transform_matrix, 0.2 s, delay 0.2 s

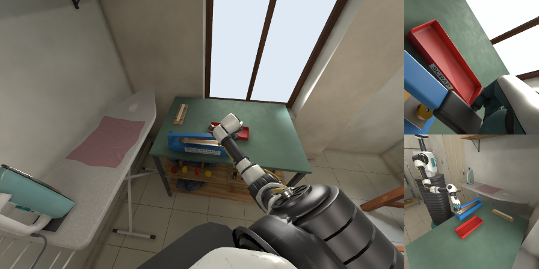R 460 -529 149, -21 -24 -95, 77 -64 0, 20, tips 15 21 124, 15 67 125, 6 44 64, -10 41 57, -21 41 52. Base. Head -33 46. Camera 59 -49 792, 58 -37 -72, -54 -84 0
matrix: 0.608 0.766 -0.207 0.460 0.726 -0.643 -0.244 -0.529 -0.320 -0.002 -0.947 0.149; gripper: 0.020; thumb: 0.015 0.021 0.124; index: 0.015 0.067 0.125; middle: 0.006 0.044 0.064; ring: -0.010 0.041 0.057; little: -0.021 0.041 0.052
base: 0.000 0.000 0.000
head: -0.569 0.808

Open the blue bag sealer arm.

matrix: 0.615 0.765 -0.193 0.460 0.733 -0.644 -0.219 -0.527 -0.292 -0.007 -0.956 0.158; gripper: 0.005; thumb: 0.018 0.054 0.113; index: 0.020 0.036 0.112; middle: 0.006 0.045 0.063; ring: -0.010 0.044 0.055; little: -0.021 0.041 0.051
base: 0.000 0.000 0.001
